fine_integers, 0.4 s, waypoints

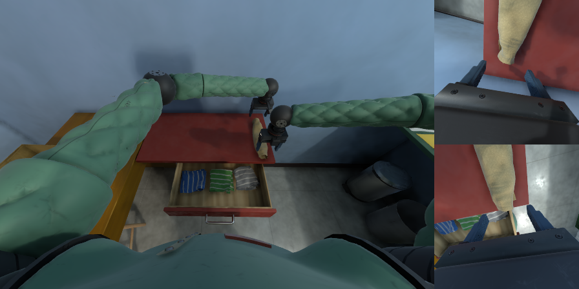R 570 -255 847, 0 1 -100, -1 -100 -1, 83. L 832 -256 844, 21 0 -98, 1 100 1, 84. Base. Head 0 52. Camera 140 -6 1434, 61 0 -79, 0 -100 0
56985,-25506,84735,-31343,160,62,8277,83207,-25575,84376,149,29324,90,8375,0,0,0,-11,9002

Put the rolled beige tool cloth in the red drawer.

56965,-25287,82496,-31336,161,7,8277,83086,-25764,82294,151,29326,90,8075,0,2,4,11,8990
